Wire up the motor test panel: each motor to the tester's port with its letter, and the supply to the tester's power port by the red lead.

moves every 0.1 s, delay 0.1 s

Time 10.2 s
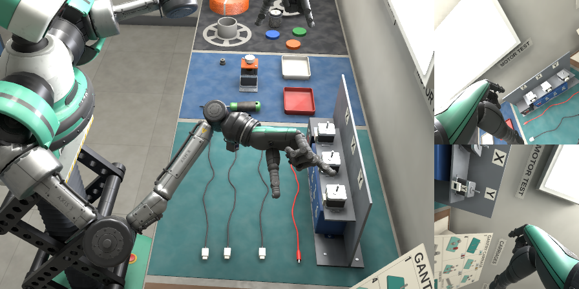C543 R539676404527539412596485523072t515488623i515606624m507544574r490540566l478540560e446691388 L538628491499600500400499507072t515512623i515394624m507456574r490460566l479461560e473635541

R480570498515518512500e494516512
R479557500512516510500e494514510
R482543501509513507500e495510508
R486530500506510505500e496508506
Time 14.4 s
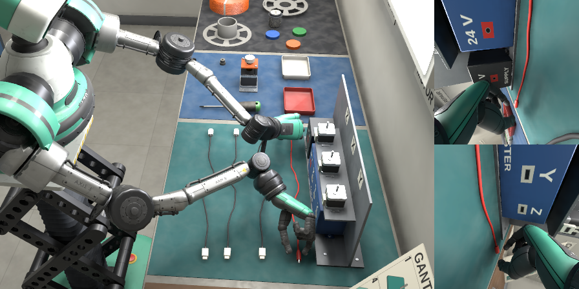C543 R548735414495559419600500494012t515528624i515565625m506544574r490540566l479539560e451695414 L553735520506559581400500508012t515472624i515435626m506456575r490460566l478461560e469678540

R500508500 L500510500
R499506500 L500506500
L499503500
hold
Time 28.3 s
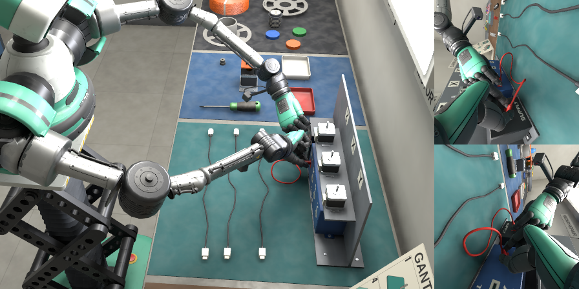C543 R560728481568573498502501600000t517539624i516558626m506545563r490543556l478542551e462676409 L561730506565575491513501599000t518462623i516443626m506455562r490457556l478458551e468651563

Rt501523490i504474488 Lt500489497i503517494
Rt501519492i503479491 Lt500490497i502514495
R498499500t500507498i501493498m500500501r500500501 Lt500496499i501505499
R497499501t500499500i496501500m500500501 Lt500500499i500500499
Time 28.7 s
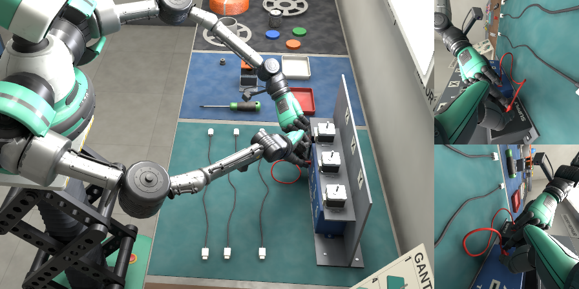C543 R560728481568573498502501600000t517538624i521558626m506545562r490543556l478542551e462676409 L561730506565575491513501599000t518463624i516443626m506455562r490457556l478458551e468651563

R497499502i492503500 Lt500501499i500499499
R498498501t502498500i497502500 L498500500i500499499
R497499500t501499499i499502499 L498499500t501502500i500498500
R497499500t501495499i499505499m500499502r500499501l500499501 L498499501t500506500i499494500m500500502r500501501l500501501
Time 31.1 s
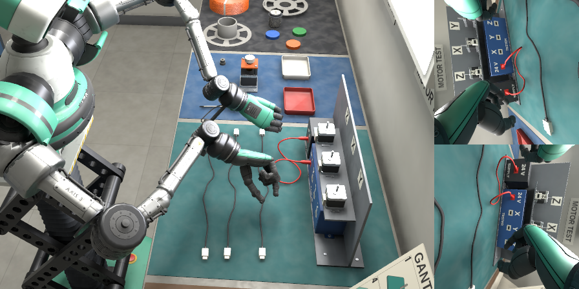C543 R530721443533563430589503545015t515526625i515568625m507544574r490540566l478539560e450687392 L538722513550566556427496569014t515474624i515432625m507457574r490460566l479461560e466641566

R496507474498520498500 L493505508502481498500e507521490
R496507472498520498500 L494506508502481497500e507518489
R497509470498520499500 L495507508503481497500
R497511470498519499500 L496509508503481498500
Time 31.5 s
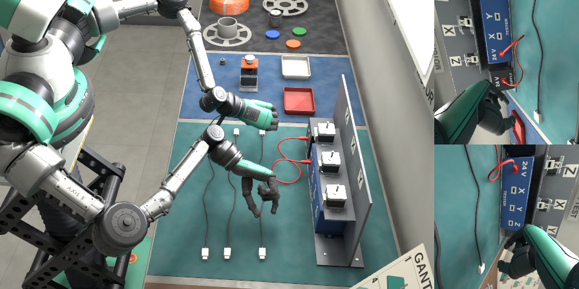C543 R528724433516561422598502521015t515526625i515568625m507544574r490540566l478539560e450689393 L535724516536564568413497549014t515474624i515432625m507457574r490460566l479461560e468647563

R497513472498515499500 L497511508502481498500
R497514476499509499500 L498513507502481498500
R498514482499504499500e496501494 L499512506502484498500
R499513489 L499512504501488498500
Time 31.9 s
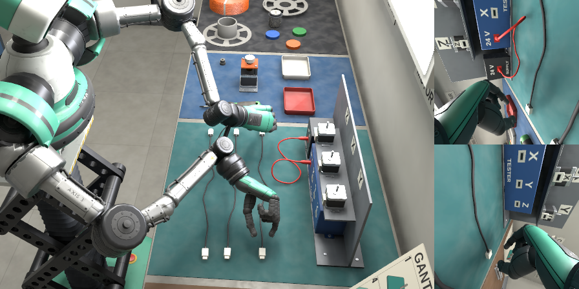C543 R526729421500559419600500500015t515526625i515568625m507544574r490540566l478539560e449691393 L533728520518560578403498524014t515474624i515432625m507457574r490460566l479461560e471653555

R499508495 L500512503501493499500
R499503500500500500500 L500513503
L500508501500500500500
hold
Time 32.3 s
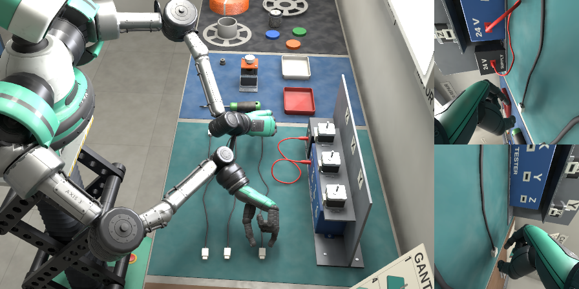C543 R526733418499559419600500499015t515526625i515568625m507544574r490540566l478539560e448691392 L533733521509559580401499512014t515474624i515432625m507457574r490460566l479461560e472658551

L500500500
hold
R500500500 L500500500
R500503499 L500503500500497500500
R500507499500499500500 L500507500500495500500
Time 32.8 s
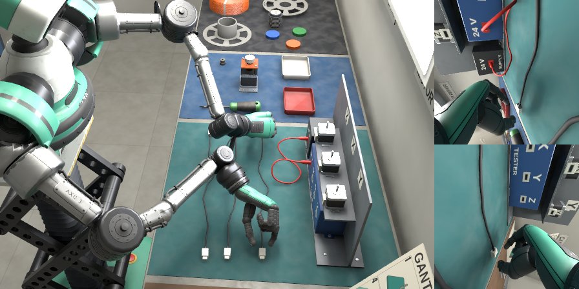C543 R526733418499559419600500499015t515526625i515568625m507544574r490540566l478539560e448691392 L533734521510559580401500512014t515474624i515432625m507457574r490460566l479461560e472658551

R500511499 L500510500500496500500e502505490
R500512499 L500512500
R500510500 L500510500
R500507500 L500508500
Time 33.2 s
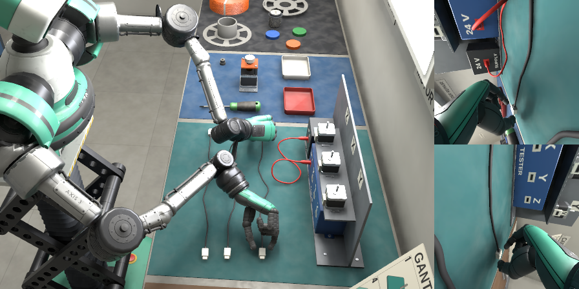C543 R526737418500559419600500500015t515526625i515568625m507544574r490540566l478539560e447692393 L533739521506559581400500507014t515474624i515432625m507457574r490460566l479461560e472661547

hold
R500501500
hold
hold
Rt500504500i500497500 Lt500498500i500502500
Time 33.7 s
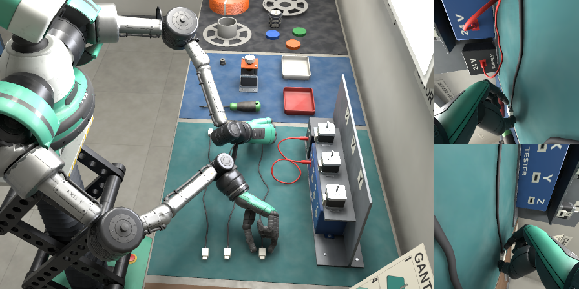C543 R526739418500559419600500500015t515526625i515568625m507544574r490540566l478539560e447693393 L533740521506559581400500508014t515474624i515432625m507457574r490460566l479461560e472662547

Rt500506500i500495500 Lt500496500i501504500
Rt500506500i500495500
Rt500505500i500495500 Lt500497500i500504500
Rt500505500i501495500 Lt500497500i500504500
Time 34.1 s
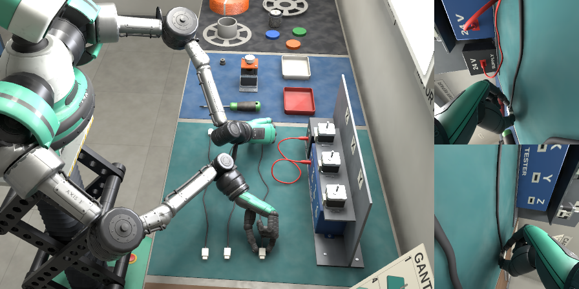C543 R526739418500559419600500500006t515532625i515563626m507544574r490540566l478539560e447693393 L533740521506559581400500508009t515470624i516436625m507457574r490460566l479461560e472662547

Rt500505500i501494500 Lt500497500i500504500
Rt500507498i501493498 Lt499497500i500504500
Rt502521492i503480492m500500497r500500498l501500498 Lt500497500i500502500
Rt504532484i506469484r500500497 Lt500494498i501506498l500500499
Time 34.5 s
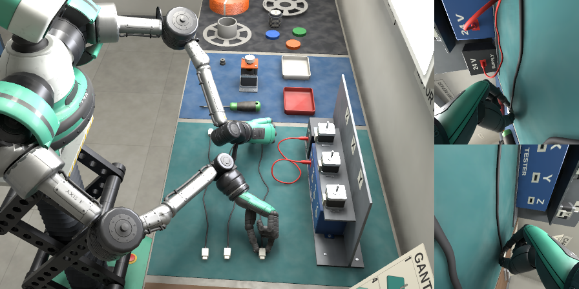C543 R526739418500559419600500500003t515534625i516560626m507544574r490540565l478539559e447693393 L533740521506559581400500508005t515468624i515439626m507457574r490460566l479461560e472662547

Rt505535482i507467482m500500497r500500497l501500497 Lt502481493i503519492m500499498r500500498l500500498
Rt505535482i507465481m500500497r500500497 Lt504470486i506530485m500500497r500500497l501500497
Rm500500497r500500497l501500497 Lt504467484i506532483m500500497
Rm500500497r500500497 Lm500500497r500500497l501500497
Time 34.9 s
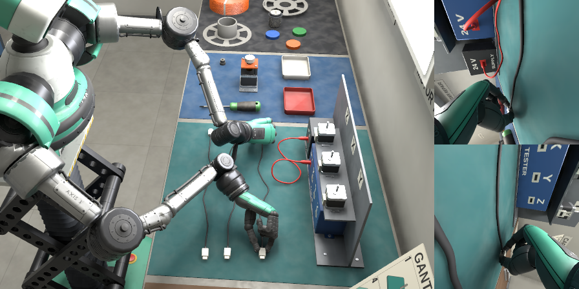C543 R526739418500559419600500500002t515536624i516560625m507544570r490540562l479539556e447693393 L533740521506559581400500508002t515465623i516441625m507456571r490460563l479461557e472662547

Rm500500497r500500497l500500498 Li506532483m500500497r500500497
Rm500500497r500501497l500500498 Lm500500497l500500498
Lt505469485m500500497r500500497l500500498
Rm500500497l500501498
R499499500 L499499500m500500497r500499497l500499498
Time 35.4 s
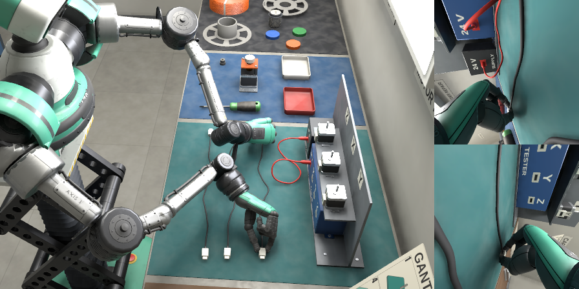C543 R526739418500559419600500500002t515536624i516560625m507544566r490541558l479539553e447693393 L533740521506559581400500508001t515465623i516441625m507456567r491460560l479461554e472662547

R496491501500499500500m500501498r499501499 L495491500500501500500
R490482502500497500500 L489482500500502500500
R475475505500491500500m500501499r500501499l500501499 L474475499500508499500m500499498r499499499l500499499
R460474509500485500500 L459474497500515499500e492477532
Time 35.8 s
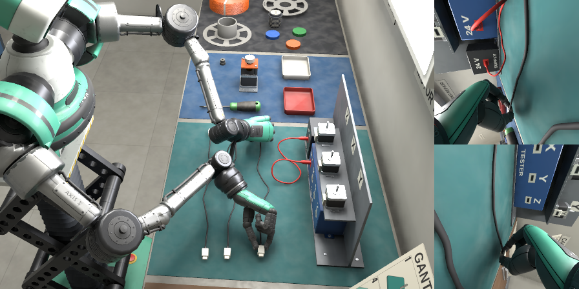C543 R524734419503559419600500503002t515536624i516560625m507545563r490542557l478540552e445692388 L530735521508559580401500510002t515465623i516441625m507456564r491459557l479460552e472658552

R451478511500482500500e478492463 L451477496499519499500e490477532
R451481513500481500500r500501499e479491467 L450481494499519499500t505469485r500499499l500499499e489481528
R452482517500482500500e481492474 L451482491500518500500e490486522
R458479520500482500500e485492480 L455481485500518500500e493487514
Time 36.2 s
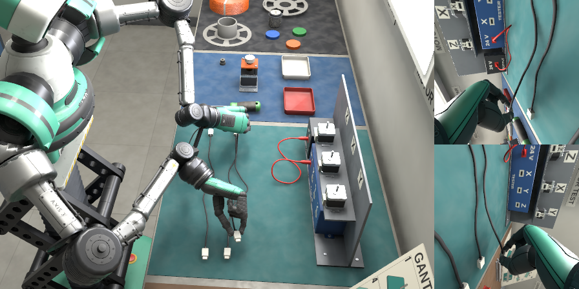C543 R505725423524559423596499529002t515536624i516560625m507546563r490542556l478541551e436688374 L511726518530560574407502536002t515465623i516441625m507455563r490458556l478459551e467650564

R478475520500482500500 L475479473500518500500e499487500
R500473517500481500500 L496481460500519500500e505487489
R517475511500481500500 L511488455500520500500e507489484
R523479505500481500500 L516495457499520499500
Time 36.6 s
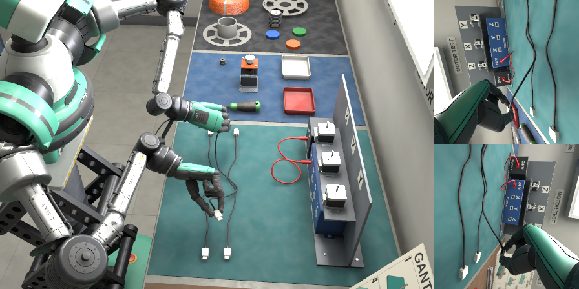C543 R498716431541559431587498550002t515536624i516560625m507546563r490543556l478541551e434685370 L503719508546560565417503556002t515465623i516441625m507455563r490458556l478458551e467645563

R524484502501481500500 L518499461499520499500
R524485501501481500500 L518501463499520499500
R525488499501480500500 L518503465499521499500
R525489497501480499500 L519504467499521499500e502495494
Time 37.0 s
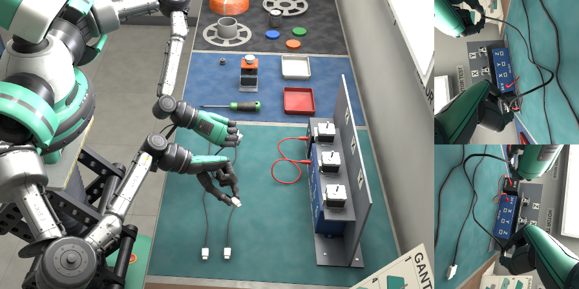C543 R510708433560559446568498574002t515536624i516560625m507546563r490543556l478541551e431675362 L512718489565560547439504579002t515465623i516441625m507455563r490458556l478458551e470643558

R526491496501480499500 L520505468499521500500t506469485i506532483r500499500
R526493495501481500500 L521505468499521500500e501504498
R527494495501481500500 L523507469499521500500e500514503
R528495495501480500500 L526508470498521499500e501514500
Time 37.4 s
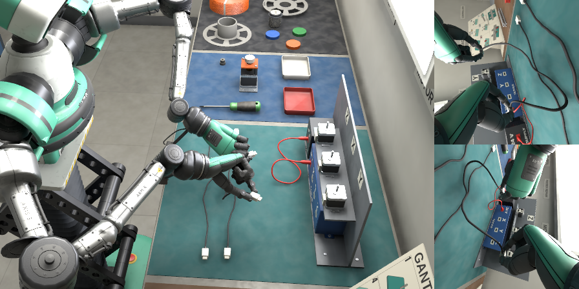C543 R521705432572559465545498589002t515536624i516560625m507546563r490543556l478541551e428668358 L520720474576560526465505593002t516465623i516441625m507455563r490457556l478458551e471645556

R529496495501480499500 L529508470498521499500
R529498495501481499500 L530509470499520499500
R525498495501485499500e512478502 L528508476499515499500
R520499497501488500500e514476504 L524507483499511500500
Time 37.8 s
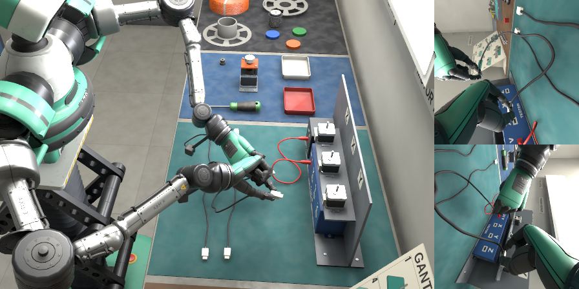C543 R531704431579559484522497597002t515536624i516560625m507546563r490543556l478541551e429663357 L530723463580559505489507599002t517465624i516441625m507455563r490457556l478458551e472648553

R517500498500490500500 L521506487499509500500
R517499497500491500500 L521505487499508500500
R520500497500493500500 L522507488500506500500
R526502497501496500500 L527507488
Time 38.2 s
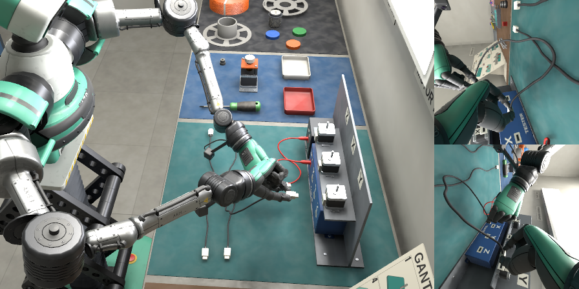C543 R541704430581559497506497600002t515536624i516560625m507546563r490543556l478541551e436655360 L541726455580559492504508600002t517465624i516441625m507455563r490457556l478458551e473654547

R525504498t506534483 L526507491
R520504498500499500500 L521505495
R512502500 L512502498t503468484
hold
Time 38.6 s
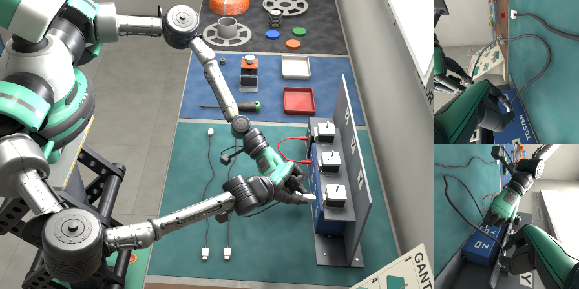C543 R550705429581559500503496600002t516536624i516560625m507546563r490543556l478541551e440659364 L550729452580559492505507600002t517465624i516441625m507455563r490457556l478458551e474658541

L500499500
hold
hold
R502500499 L501500500504502499500t502469485
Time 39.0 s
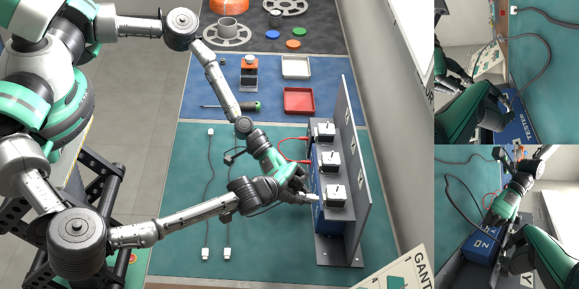C543 R551705430581559500503496600002t516535624i516560625m507546563r490543556l478541551e441660365 L551729451580559491505507600002t517465623i516441625m507455563r490457556l478458551e474659540

R503500499499499500500 L503500499510506499500
R503500499 L505498498511507499500
R503500499 L505498499
R503500499 L504499500
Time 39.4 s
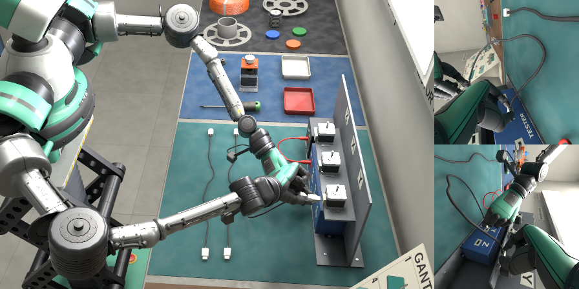C543 R552705429581559500502497600002t516535624i516560625m507546563r490543556l478541551e442660366 L553729451580559492512496599002t517465623i516441625m507455563r490457556l478458551e475653535

R503500500 L503500501
R502500501 L502500500
R502499500 L503499500
R504499499499500500500 L504500500501500500500
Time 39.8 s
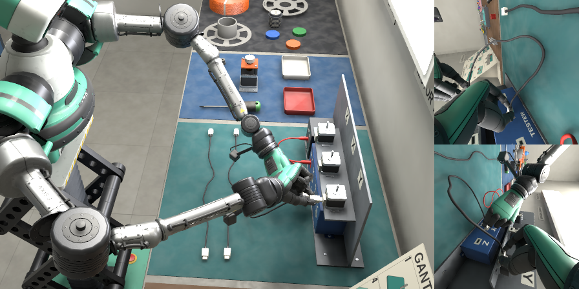C543 R553705429581559500502497600002t516535624i516559625m507546563r490543556l478541551e442661366 L554729451580559492512496599002t517465623i516441625m507455563r490457556l478458551e475653534

R505500499497500500500 L506500501503500500500
R505500499497500500500 L506500501
hold
hold
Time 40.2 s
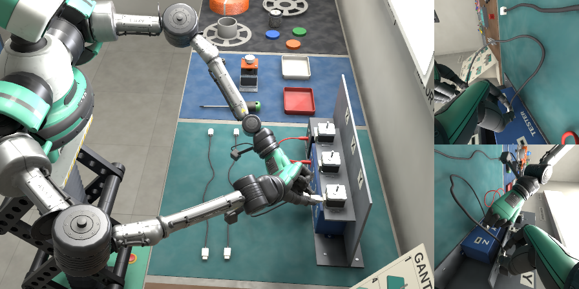C543 R554705429581559498502500600002t517535624i516560625m507546563r490543556l478541551e443660367 L554729451580560494513493599002t517465623i516441625m507455563r490457556l478458551e475652532

R505501498498500499500 L507500501501499499500
R506501498497501498500 L508500502502498499500
R507501498496501498500 L509500502502498498500
R508502497496501498500 L510501502502498498500
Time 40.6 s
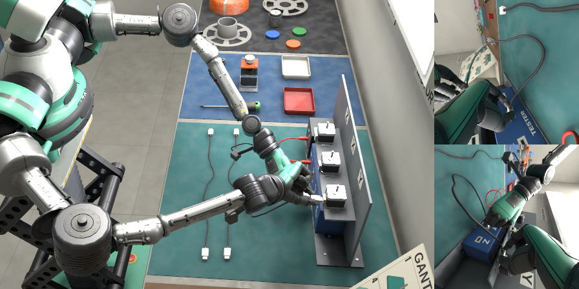C543 R554705429582558497502503600002t518536624i516560625m507546563r490543556l478541551e444659367 L554729451580559495512492599002t517465623i516441625m507455563r490457556l478458551e475650531

R509503496496501498500 L511501503502498499500
R510502495496501498500e505493503 L513500503503498499500
R511502495496501499500 L513500503503499499500t501469485
R512502494496501500500t501533484 L514501503503499499500
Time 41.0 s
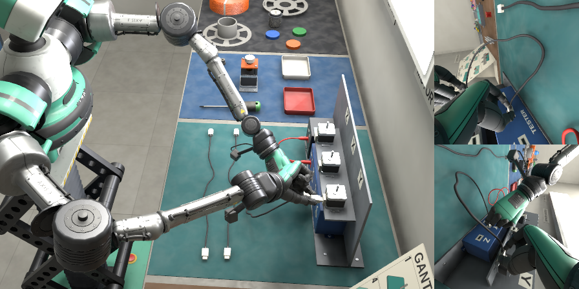C543 R554705429583556494502507600002t519536624i516560626m507546563r490543556l478541551e445658368 L555729451581559497511489599002t518465623i516441625m507455563r490457556l478458551e475649529

R512502494
hold
hold
R512503493498500498500t501534483 L514503504501497496500
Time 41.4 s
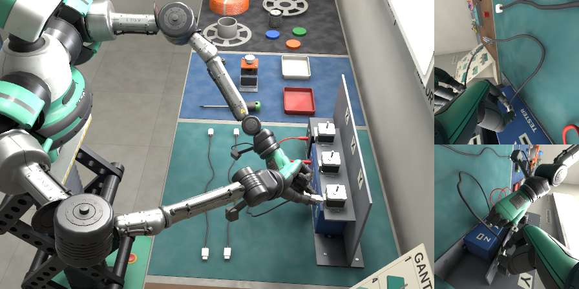C543 R554705429583556492502511599002t520537624i516560626m507546563r490543556l478541551e446656368 L555728451581559498512487598002t518465623i516441625m507455563r490457556l478458551e475648527

R514504492496498497500 L516503504501496494500
R515504491495498497500 L517504504501497494500t502468484
R516504492495499498500 L518504504502497495500
R517504492496500499500 L519503505
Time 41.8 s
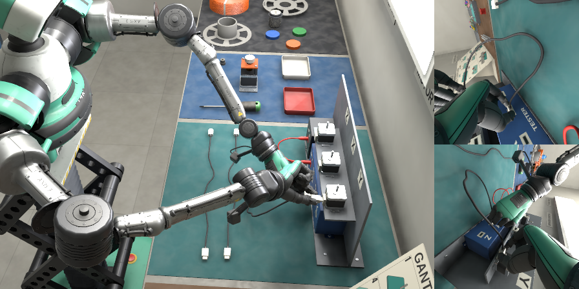C543 R555705428585553493499516599000t523541622i515564626m507546563r490543556l478541551e446657369 L555729451585553501508485598002t519464623i516440625m507455563r490457556l478458551e475649526

R517504492 L520503505503498498500
Rt496526486 L519503505
hold
R512505494t495520489
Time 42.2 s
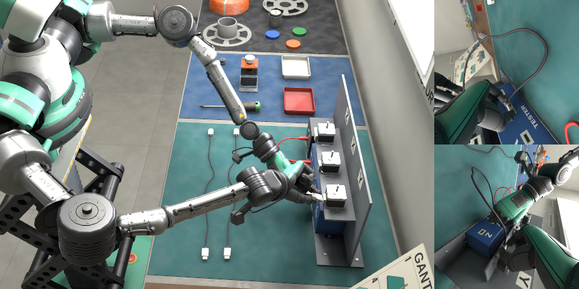C543 R556704428585553492498518598000t525549619i514569627m507546563r490543556l478541551e447657370 L557729451585552502508483598001t520464623i516440625m507455563r490457556l478458551e475649525

R512505494499502500500
hold
hold
hold
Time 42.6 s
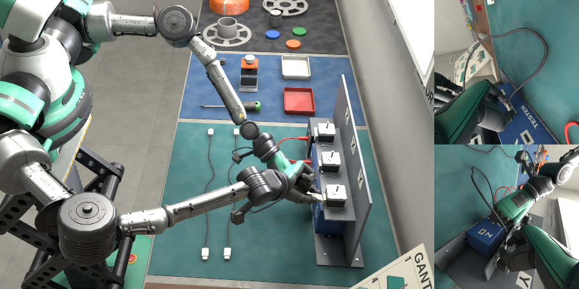C543 R557704428585553492498518598000t525549619i514569627m507546563r490543556l478541551e447656370 L557729451585552502508483598001t520464623i516440625m507455563r490457556l478458551e475649525

R508503495499497499500 L512503505500498498500
R505502495499493499500 L509503504500499497500e501509509
R502501496499491500500 L506503503499499497500e501510511
R499500497499491500500 L503502503499499497500e500508511
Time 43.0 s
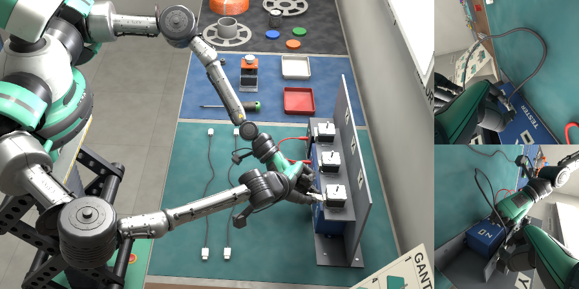C543 R556704428585552497492519598000t525549619i514569627m507546563r490543556l478541551e446658369 L557729451586550502508483598001t520464623i516440625m507455563r490457556l478458551e475649526

R499500498500494500500 L501502502499499496500e500508508
R500500499500497500500 L499501501
L500500501500500498500e499506507
L500500501e500505504
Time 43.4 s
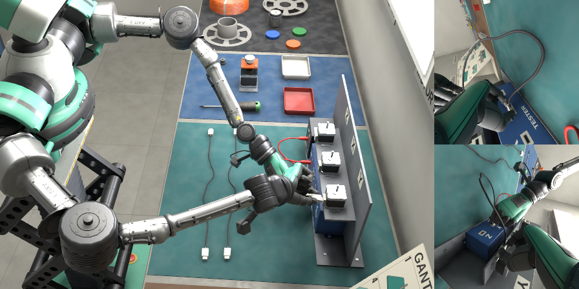C543 R556704427585552503484520597000t525548620i514568627m507546563r490543556l478541551e445660369 L556729451588547502507484598001t520464623i516440625m507455563r490457556l478458551e475652530

hold
hold
R500500498499492499500 L500500501t500476490i505526489
R500500496497486498500 L499500501t500492497i502509497
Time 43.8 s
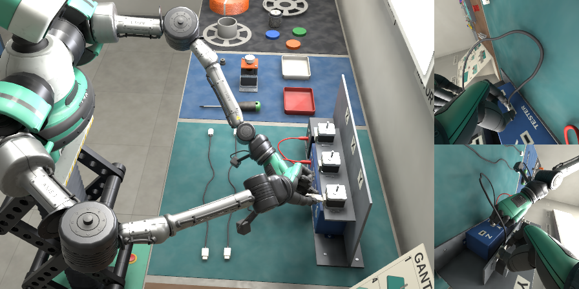C543 R556704427585552504484520597000t525548620i514568627m507546563r490543556l478541551e445660369 L556729451588547501507484598001t520464623i516440625m507455563r490457556l478458551e475653531

R500500497498488498500 L498500501t500501500i500499500e500503504
L498500501t500501500e500505505
L496500501496499504500t500502500i500499500e499505509
L494500501491499508500t500502500i500499500e499506512
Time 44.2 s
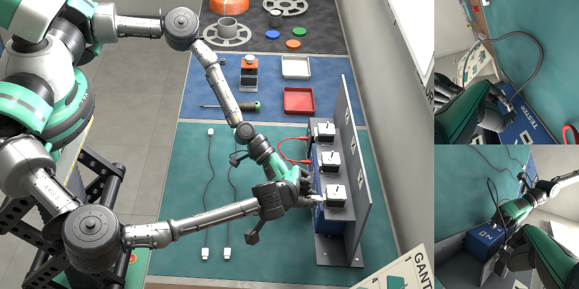C543 R556704427585551514471522593000t525548620i514568627m507546563r490543556l478541551e446663370 L556729452588547502507484599005t519466623i515437626m507455563r490457556l478458551e475654532

L492501500489499510500t500503500i500497500
L491502500490500510500
L494501500494500506500t500503500i500499500m500500502r500501501l500501501
Lt498503501m500501506r500500503
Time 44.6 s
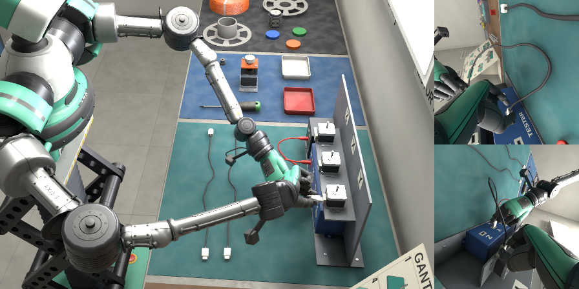C543 R556704427585551514471522593000t525548620i514568627m507546563r490543556l478541551e446663370 L552730452581558495507499600009t519469623i515434626m507455563r490457556l478458551e475657537

Lt497503501r500501504l501502505
Lt497502501i499500500r500503504l501501504
Rt496516491i506466487 Lt498501500m500500502r500502505l501502504
Rt499506498i502488498 L499501501m499500502r500500504l500500504
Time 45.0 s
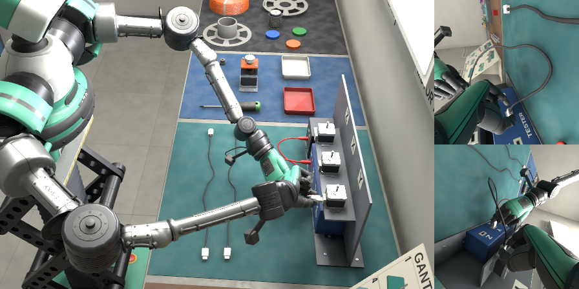C543 R556704427585551514471522593000t525548620i514568627m507546563r490543556l478541551e446663370 L552730452581558495506500600012t516472624i515434626m507456569r490460561l479460555e475657538

R500500500t500499500i500501500 L499501501499500501500t499500500r500499503
R499500500i500502500 L499501501m500500502r500500502l500500502
R499500500500501500500t499499500i500502500 L500500501500500500500m500500502r500500502
R498501502503505502500t499498500i500501499 Lm500500502r500501501
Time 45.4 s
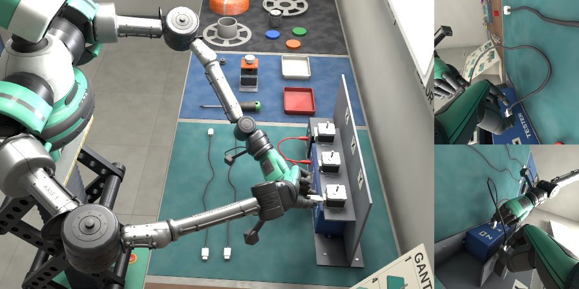C543 R556704427585551514472522593000t526546620i514571627m507545563r490543556l478541551e446663370 L552730452581559494506501600012t515473624i515434626m506457571r490459565l479461559e474657538

R497501504506510503500t497491501i500502499m500499502r500499502l500499501 Lm500500502
R496501504508512503500t493485503i501500499m500499505r500497503l501498503 Lm500500502
R494501504508513503500t492485503i501497499m499500506r500498506l501498505 Lm500500502
R494502504507513504500t493490503i500495500m499500506r500499504
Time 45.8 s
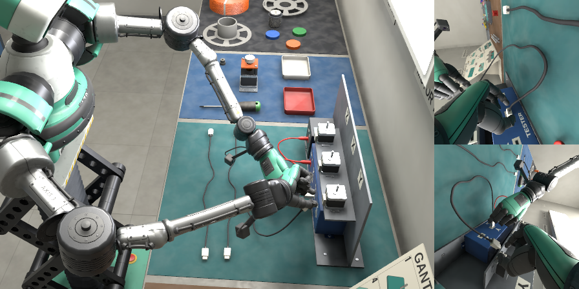C543 R554705428584554505486512598011t520532623i515571626m507545567r490540559l479539554e444662367 L552730452581559495506500600012t515473624i515434626m506457573r490460566l479461559e474657539

R494502504507513504500m500500502e498487495
R495502504507513504500i500497500m500500502r500501504l500500502e499484496
R495501504507512503500m500500502r500500504e500482497
R496500503505507502500t499500500l500500502
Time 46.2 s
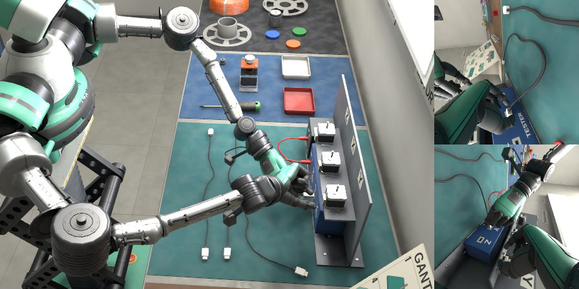C543 R552706429582558496502503600014t516528624i515568626m506544570r490540563l479539557e443658366 L552730452581559495506500600012t515473624i515434626m506457574r490460566l479461559e474657539

R498500501m500500502r500500502l500500502
Rm500500502
hold
Rm500500502
